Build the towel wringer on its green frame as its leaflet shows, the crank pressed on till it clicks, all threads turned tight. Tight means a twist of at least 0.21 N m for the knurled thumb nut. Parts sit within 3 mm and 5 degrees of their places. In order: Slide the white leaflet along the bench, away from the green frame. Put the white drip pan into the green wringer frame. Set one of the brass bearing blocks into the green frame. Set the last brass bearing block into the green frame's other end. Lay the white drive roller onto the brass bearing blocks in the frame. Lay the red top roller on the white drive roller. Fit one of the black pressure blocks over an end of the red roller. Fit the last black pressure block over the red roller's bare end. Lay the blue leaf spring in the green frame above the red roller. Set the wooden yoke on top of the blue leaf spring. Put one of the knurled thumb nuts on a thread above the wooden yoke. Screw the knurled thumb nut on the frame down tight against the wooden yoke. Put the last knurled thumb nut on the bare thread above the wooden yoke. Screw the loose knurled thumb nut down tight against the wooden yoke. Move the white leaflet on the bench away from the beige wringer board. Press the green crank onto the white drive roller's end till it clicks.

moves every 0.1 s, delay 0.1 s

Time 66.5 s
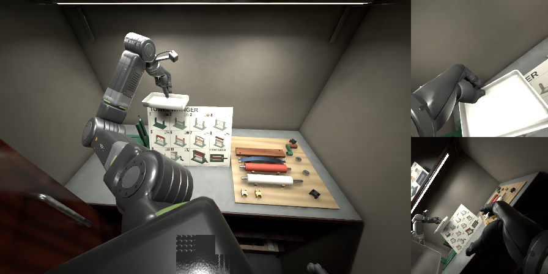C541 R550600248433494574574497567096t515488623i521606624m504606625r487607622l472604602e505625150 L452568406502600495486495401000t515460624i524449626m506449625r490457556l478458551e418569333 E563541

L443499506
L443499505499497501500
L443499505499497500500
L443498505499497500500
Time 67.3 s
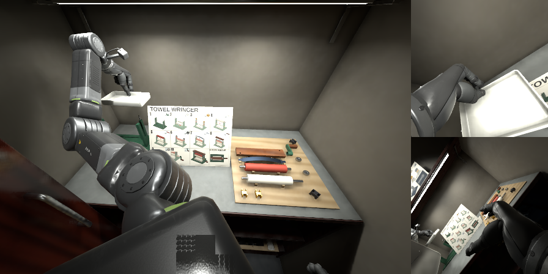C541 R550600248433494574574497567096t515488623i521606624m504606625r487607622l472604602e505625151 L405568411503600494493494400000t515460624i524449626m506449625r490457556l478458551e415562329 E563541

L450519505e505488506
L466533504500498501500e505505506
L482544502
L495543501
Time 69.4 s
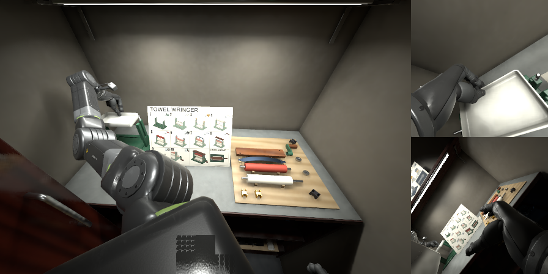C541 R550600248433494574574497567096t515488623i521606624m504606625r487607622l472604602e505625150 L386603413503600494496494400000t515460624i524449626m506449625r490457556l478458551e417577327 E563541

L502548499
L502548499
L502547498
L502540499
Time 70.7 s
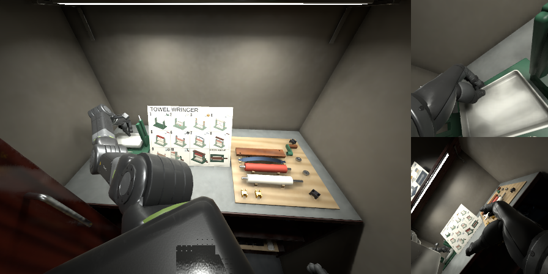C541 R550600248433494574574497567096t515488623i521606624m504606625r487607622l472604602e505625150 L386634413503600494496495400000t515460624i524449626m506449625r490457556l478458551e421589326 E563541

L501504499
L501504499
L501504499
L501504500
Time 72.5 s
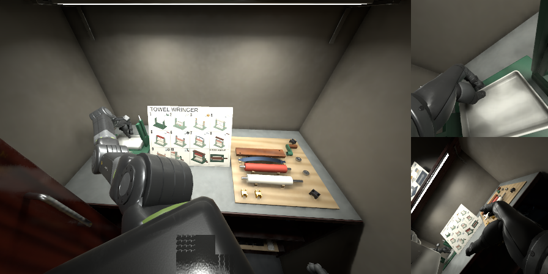C541 R550600248433494574574497567096t515488623i521606624m504606625r487607622l472604602e505625151 L386637413503600495497495400001t515464625i523449626m506448625r490457556l478458551e422589326 E563541

Lt500503499i501490501m500493500r500501501l500501501
Lt500508499i500484498m500488500r500500503l501503503
Lt500507500i501482499m500491500r500501505l500501504
Lt500504501i500491498r500503505l501501503
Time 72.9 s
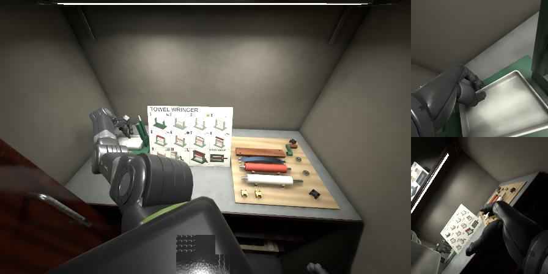C541 R550600248433494574574497567096t515488623i521606624m504606625r487607622l472604602e505625151 L386637413503600494497495400015t515469624i523440627m506439625r490457558l478461552e422589326 E563541

Li500499500r500502506l501500505
Lt500499500i500503500r500500503
L502496499r500499503l500500504
L502487499r500500502l500500502
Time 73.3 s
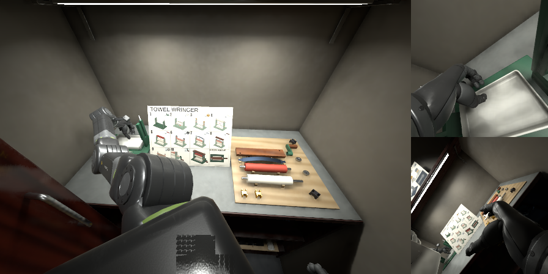C541 R550600248433494574574497567096t515488623i521606624m504606625r487607622l472604602e505625151 L386637413503600494497494400020t515471624i524435625m506436625r490459564l479461558e422589326 E563541

L501476499
L501466499r500501501
L502462499
L502467499
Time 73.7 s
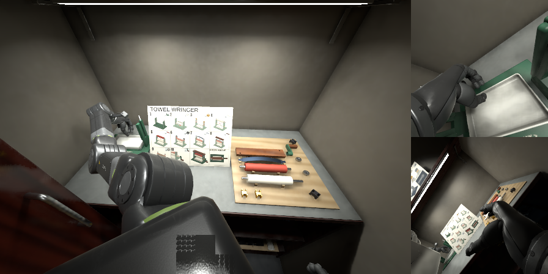C541 R550600248433494574574497567096t515488623i521606624m504606625r487607622l472604602e505625151 L385628413503600495497495400020t515471624i524435625m506436625r490459566l478461559e420586325 E563541

L502475500
L502487499
L502494500
hold
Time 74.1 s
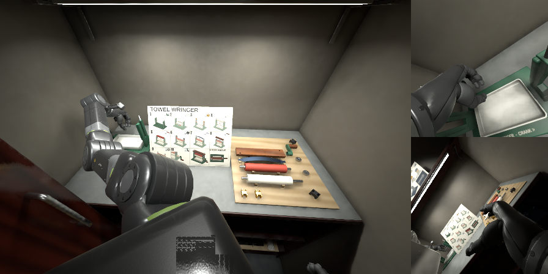C541 R550600248433494574574497567096t515488623i521606624m504606625r487607622l472604602e505625151 L386620413503600495497495400020t515471624i524435625m506436625r490460566l478461559e419584326 E563541

L501498499
hold
Lt500501501i500498501
Lt500510502i499488502m499506496
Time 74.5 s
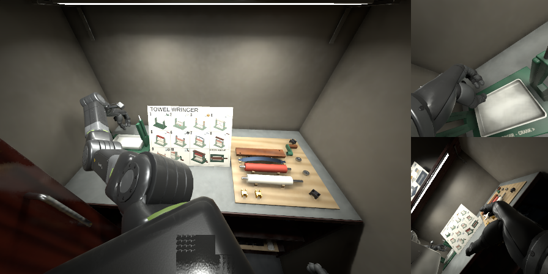C541 R550600248433494574574497567096t515488623i521606624m504606625r487607622l472604602e505625151 L386620413503600494497495400020t515471624i524435625m506436625r490460566l478461559e419584326 E563541

Lt499524502i497473502m499518477
Lt500535499i494467499m499520461
Lt501532497i495472496m501512458
Li494485496m501501475
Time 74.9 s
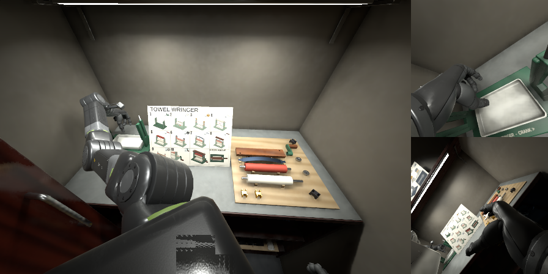C541 R550600248433494574574497567096t515488623i521606624m504606625r487607622l472604602e505625151 L385620413503600494497495400053t514499626i520405627m506456594r490460566l478461559e419584326 E563541

Lm501500488
Li498498499
Lm500501498
L506491498500501500500t500495501i500510501
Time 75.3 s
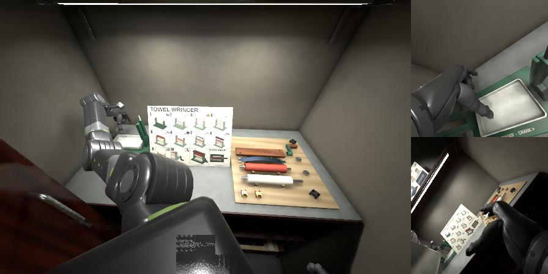C541 R550600248433494574574497567096t515488623i521606624m504606625r487607622l472604602e505625151 L385620413503600494497495400071t516512623i515395624m507457575r490460566l478461559e419584326 E563541

L512478495500502500500t500490501i500516501
L518463491500504500500t500487501i500516501
L523453488499506499500t500487500i500514500
L526448487499506499500t499488500i500514500
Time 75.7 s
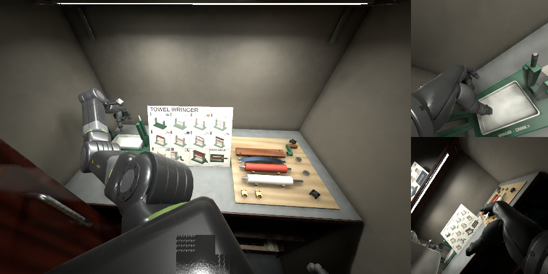C541 R550600248433494574574497567096t515488623i521606624m504606625r487607622l472604602e505625150 L390611411503600494493495400051t516500624i515411625m506457575r490460566l478461559e417583323 E563541

L527446487499506499500t499487500i500513500
L527447487499507499500t500487500i500511500
L528446487499507498500t500489500i500504500
L530448486499508498500t500491500i500503500
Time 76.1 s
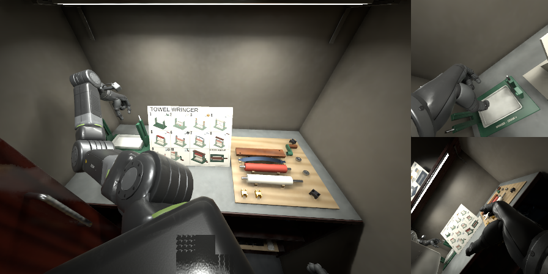C541 R550600248433494574574497567096t515488623i521606624m504606625r487607622l472604602e505625151 L400590406504600493484494401028t515485624i515427625m506457575r490460566l478461559e414578323 E563541

L533452484499508498500t501493499i501510499m500500499r500500499
L539457482498510499500t500501500i500501500r500500501e492479497
L544463479498511499500t500500499i499500500r500500501e486475488
L547471477498512498500t499500501i499496501m500500501e484475482
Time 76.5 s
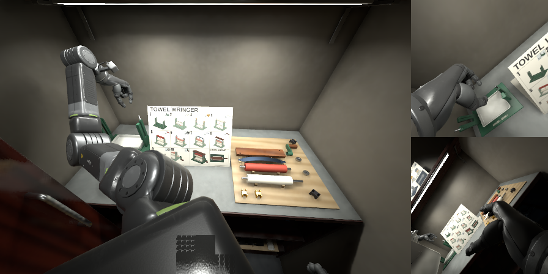C541 R550600248433494574574497567096t515488623i521606624m504606625r487607622l472604602e505625150 L413572399504600491472493404020t515479624i516431625m506457574r490460566l478461559e411570322 E563541

L550478475499513497500t500498500e488483484
L553486474498514497500e490487484
L555494474498514497500t500499500e494495489
L555498474498514497500
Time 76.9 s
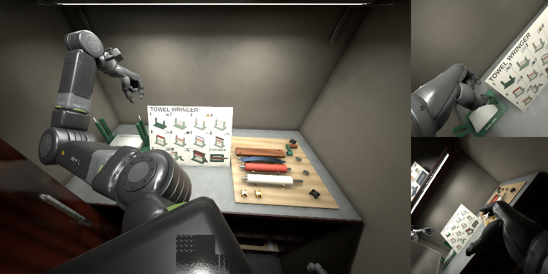C541 R550600248433494574574497567096t515488623i521606624m504606625r487607622l472604602e505625151 L432565389504599489456492411020t515478624i515428626m506457575r490460567l479461559e407565316 E563541

L555499474499514497500
L555499473498514497500
L555499473498514497500
L556499473498514497500e500496502
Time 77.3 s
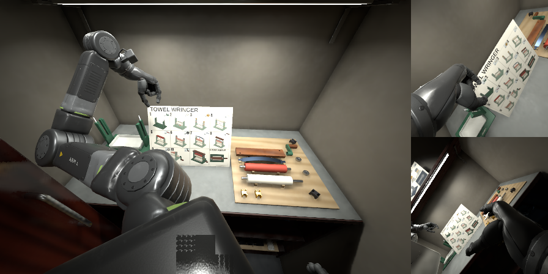C541 R550600248433494574574497567096t515488623i521606624m504606625r487607622l472604602e505625151 L453565378505599486440492421020t515478624i515428626m506457575r490460567l479461559e408567318 E563541

L555499474498514497500e502493506
L555499473498514498500
L555499474499514497500
L556499474499514497500
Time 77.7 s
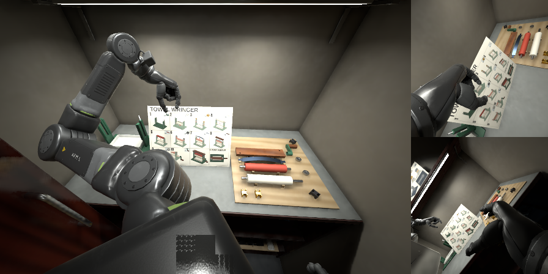C541 R550600248433494574574497567096t515488623i521606624m504606625r487607622l472604602e505625151 L473565368504599483425492434020t515478624i515428626m506457575r490460567l479461559e410564322 E563541

L555499474498514497500
L555499473498514498500
L555499473498513498500e519494528
L554499473498513498500
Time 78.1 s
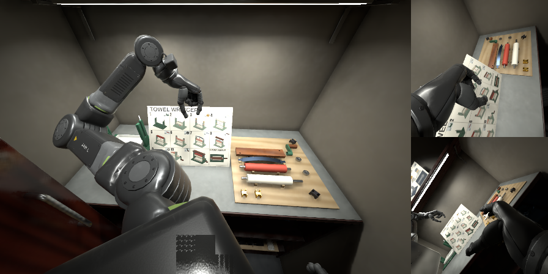C541 R550600248433494574574497567096t515488623i521606624m504606625r487607622l472604602e505625151 L494565357503598481414493450020t515478624i515428626m506457575r490460567l479461559e416561332 E563541

L554499474499513497500
L554502473499514497500
L554506474498514497500
L553512474498513498500
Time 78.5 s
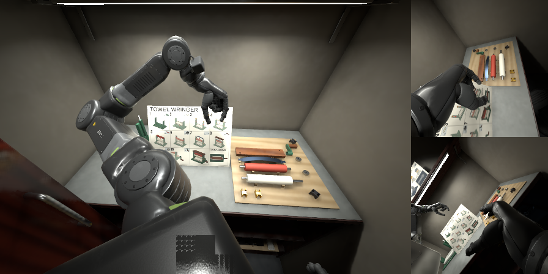C541 R549600248433494574574497567096t515488623i521606624m504606625r487607622l472604602e505625151 L515566346502598478406495466020t515478624i515428626m506457575r490460567l479461559e426556344 E563541

L550519475499512498500
L546529477499511498500
L541537480499511498500
L535543483499509498500
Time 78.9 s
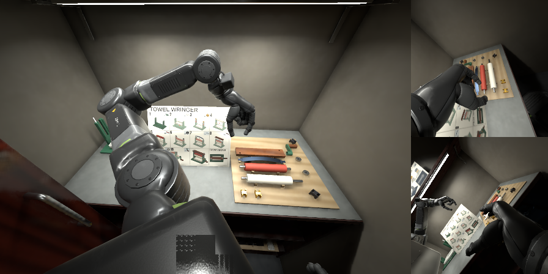C541 R549600248433494574574497567096t515488623i521606624m504606625r487607622l472604602e504625151 L533575337500597476402496483020t515478624i515428626m506457575r490460567l479461559e438553352 E563541

L529548486500507498500
L526552488500506498500
L524553489500506498500
L524553490500505499500
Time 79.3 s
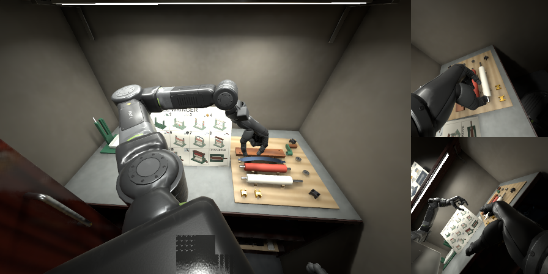C541 R549600248433494574574497567096t515488623i521606624m504606625r487607622l472604602e504625151 L544594331499597475400498493020t515478624i515428626m506457575r490460567l479461559e445553356 E563541

L523554490500505499500
L523554490500505499500
L523553490500506498500e532509511
L520547491500505499500
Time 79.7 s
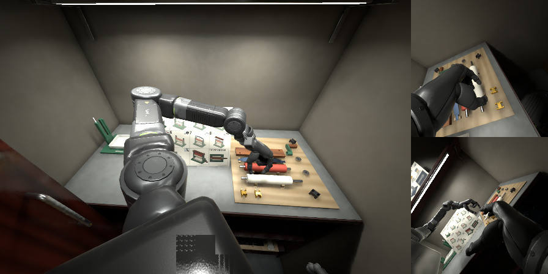C541 R549600248433494574574497567096t515488623i521606624m504606625r487607622l472604602e504625150 L553615326498597474400498501020t515478624i515428626m506457575r490460567l479461559e457557361 E563541

L516536494501503499500
L510524496501502499500
L506511498
L502503500
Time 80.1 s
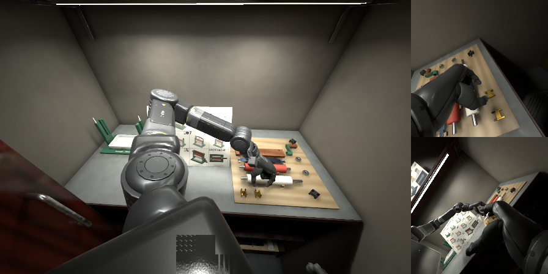C541 R549600248433494574574497567096t515488623i521606624m504606625r487607622l472604602e504625150 L558628323498597474400500506020t515478624i515428626m506457575r490460567l479461559e464559362 E563541

hold
hold
hold
hold
hold
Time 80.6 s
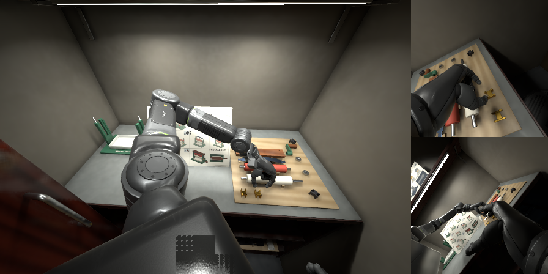C541 R549600248433494574574497567096t515488623i521606624m504606625r487607622l472604602e504625150 L558629324499597474400500506020t515478624i515428626m506457575r490460567l479461559e464559362 E563541

L501500500
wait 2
L499512495
L496524491499501501500
L496528490
L499522494
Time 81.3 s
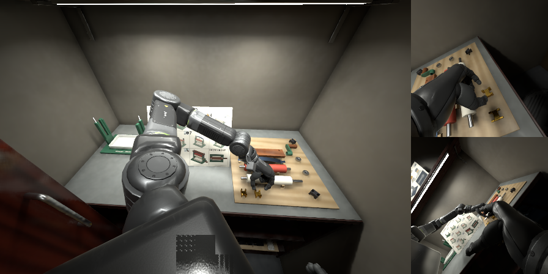C541 R549600248433494574574497567096t515488623i521606624m504606625r487607622l472604602e504625151 L557635322498596474400499507020t515478624i515428626m506457575r490460567l479461559e466562362 E563541

L501513496
hold
hold
hold
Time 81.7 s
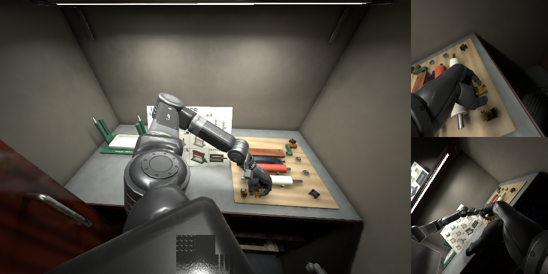C541 R549600248433494574574497567096t515488623i521606624m504606625r487607622l472604602e504625151 L557639320498596473400499507020t515478624i515428626m506457575r490460567l479461559e467563362 E563541

Lt500495500i500506500
hold
Lt500495500i500507500
Lt500496500i500507500
Lt500496500i501507500
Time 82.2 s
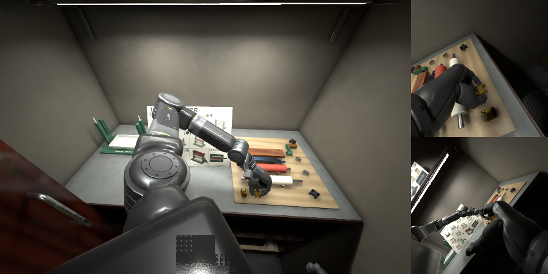C541 R549600248433494574574497567096t515488623i521606624m504606625r487607622l472604602e504625150 L557639320498596474400500507012t515473624i515435626m506457575r490460567l479461559e467563362 E563541

Lt500496500i501507500
Lt500497499i501506498r500500499
Lt501489497i502512496m500500498r500500497l500500499
Lt502481494i503519493m500500497l501500497
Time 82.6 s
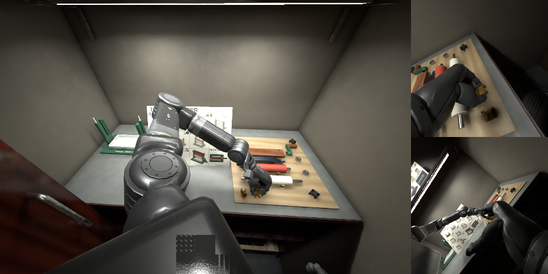C541 R549600248433494574574497567096t515488623i521606624m504606625r487607622l472604602e504625151 L557639320498596474400500507009t515472625i516439626m506457575r490460566l479461559e467563362 E563541

Lt502479493i503519492r500500497
L502492499t502478493i503520492m500500497r500500497l501499497
L502479499m500500497r500500497
L502469500m500500497r500500497l500500498
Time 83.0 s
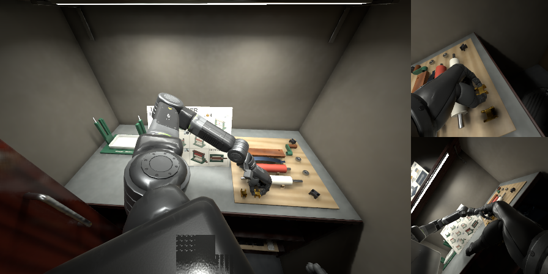C541 R549600248433494574574497567096t515488623i521606624m504606625r487607622l472604602e504625150 L557638320498596473400499507007t515471624i516440626m506457571r490460562l479460556e466562362 E563541

L501468500m500500497r500500497l500500498
L501476499
Lm500500497r500499497l500499498
hold
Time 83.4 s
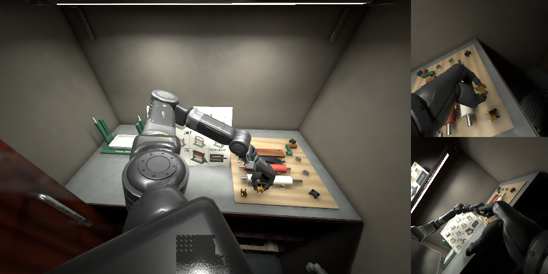C541 R549600248433494574574497567096t515488623i521606624m504606625r487607622l472604602e504625151 L557627320498596474400500507007t515470624i516440626m506457568r490460559l479460553e464559362 E563541

Lt503479493m500500497l500499498
hold
L501499500m500499498r499499499l500499499
B502498506
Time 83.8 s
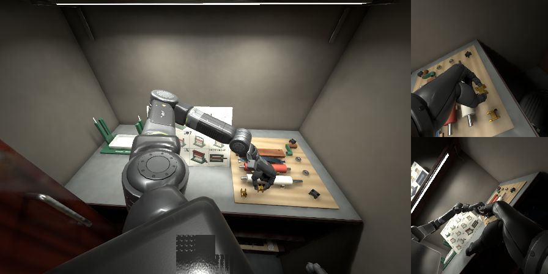C541 R549600248433494574574497567096t515488623i521606624m504606625r487607622l472604602e504625150 L557627320498596474400500507007t515470624i516440626m506456565r490459557l478459551e464560362 E563541

B506493518
Lm500499499r500498499 B511488532
B516483544
B520479554
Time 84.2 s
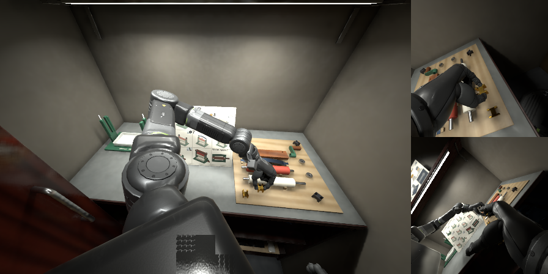C541 R550600248433494574574497567096t515488623i521606624m504606625r487607622l472604602e508625149 L557627320498596473400500507008t515470624i516440626m506455563r490457556l478458551e464560360 E563541

B523476564
B526474571
B528472577
B530470582
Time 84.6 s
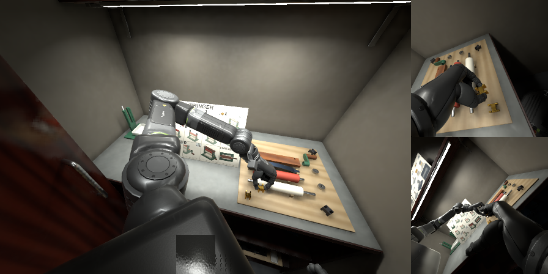C541 R549600248433494574574497567096t515488623i521606624m504606625r487607622l472604602e509625150 L557627321498596474400500507008t515470624i516440626m506455563r490457556l478458551e462560360 E563541

B530470581
B530470581
B528472577
B525475570
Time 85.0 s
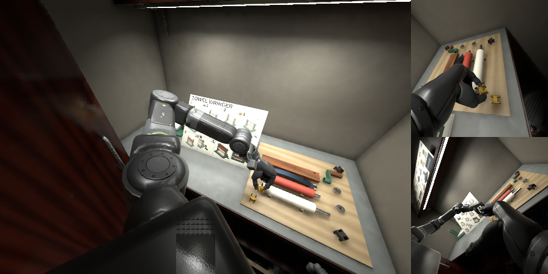C541 R549600248433494574574497567096t515488623i521606624m504606625r487607622l472604602e508625151 L557627321498596474400499507008t515470624i516440626m506455563r490457556l478458551e462560361 E563541

B523477563
B519480553
B515484542
Lt504479493 B510489530
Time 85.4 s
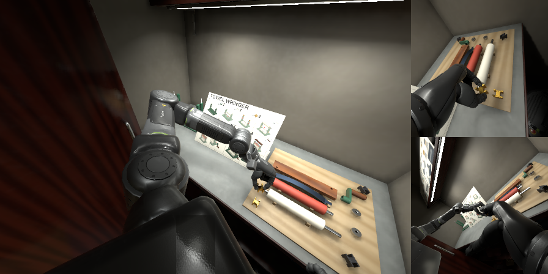C541 R549600248432494574574497567096t515488623i521606624m504606625r487607622l472604602e505625150 L556627321498596474400499507008t515470624i516440626m506455563r490457556l478458551e462559361 E563541

B506494516
hold
hold
hold
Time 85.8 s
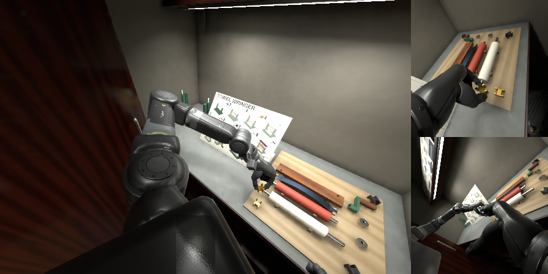C541 R549600248432494574574497567096t515488623i521606624m504606625r487607622l472604602e503625151 L556627321498596474400499507008t517470624i516440626m506455563r490457556l478458551e463559362 E563541

L501499499
hold
hold
hold
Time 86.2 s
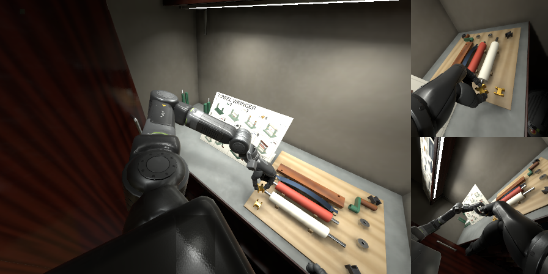C541 R549600248433494574574497567096t515488623i521606624m504606625r487607622l472604602e504625150 L557627320498596474400499507008t517470624i516440626m506455563r490457556l478458551e464559362 E563541

hold
hold
L499485505500497500500
L496469511500494500500
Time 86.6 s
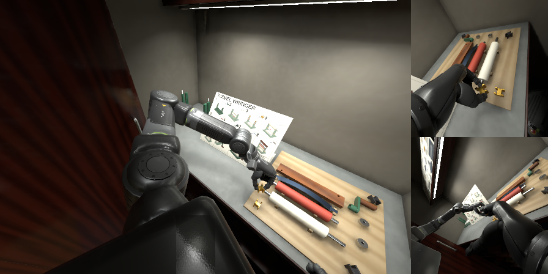C541 R549600248433494574574497567096t515488623i521606624m504606625r487607622l472604602e504625150 L557627320498596473400499507008t517470624i516440626m506455563r490457556l478458551e463559362 E563541

L494455517500490500500
L492449519500489500500
L492446520500488500500
L492446521500488501500
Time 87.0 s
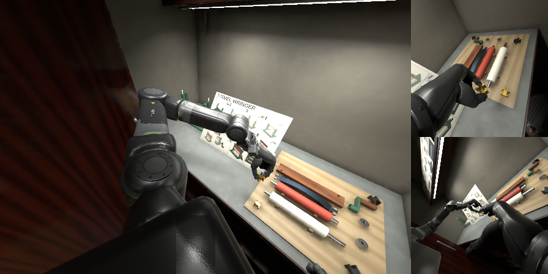C541 R549600248433494574574497567096t515488623i521606624m504606625r487607622l472604602e504625150 L554609327502596474400500493008t517470624i516440626m506455563r490457556l478458551e453555359 E563541

L492447523500487501500
L491450526500486500500
L488454531500483500500
L486461534500481500500
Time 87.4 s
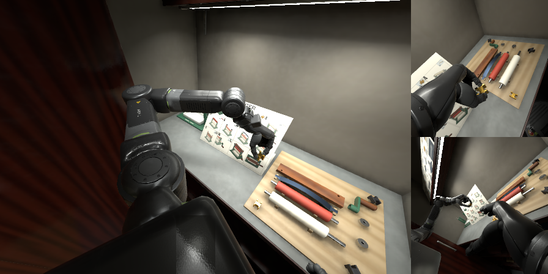C541 R549600248433494574574497567096t515488623i521606624m504606625r487607622l472604602e504625151 L550589337507596474403500475008t517470624i516440626m506455563r490457556l478458551e445553356 E563541

L486471535500480501500
L486480535500480501500
L486490535500480500500
L486495535500480500500
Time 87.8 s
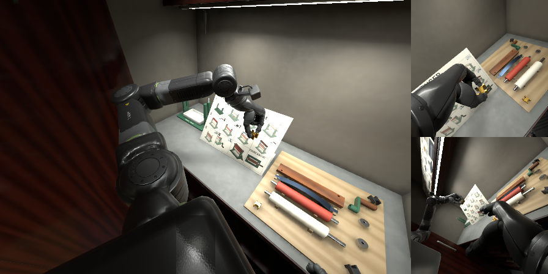C541 R549600248433494574574497567096t515488623i521606624m504606625r487607622l472604602e504625150 L544578351513596477414500450008t517470624i516440626m506455563r490457556l478458551e440552353 E563541

L486498536500480500500e488503494
L486499535500480500500e490503495
L486500535500479500500e492503496
L486499535501480501500
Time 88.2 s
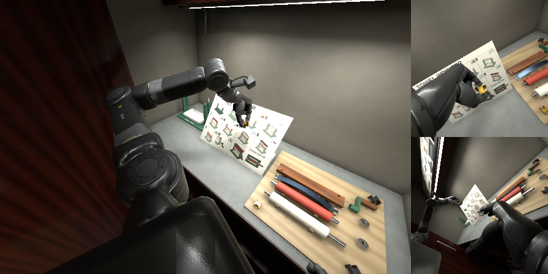C541 R549600248433494574574497567096t515488623i521606624m504606625r487607622l472604602e504625150 L538577366520596481431500428008t517470624i516440626m506455563r490457556l478458551e436553351 E563541

L486499535501480501500
L486499535500480500500
L486499535500480500500t501479493
L486499534500480500500
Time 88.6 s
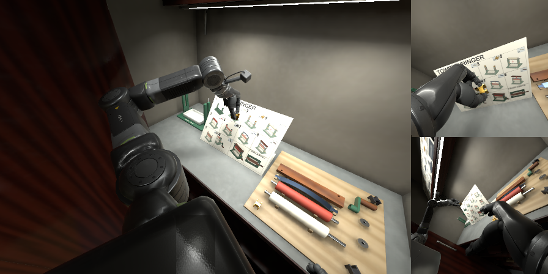C541 R549600248433494574574497567096t515488623i521606624m504606625r487607622l472604602e504625150 L532578380524596487453500411008t517470624i516440626m506455563r490457556l478458551e435553350 E563541

L486499535501479501500
L486499535501479500500
L487499535501480500500
L486499535500480500500
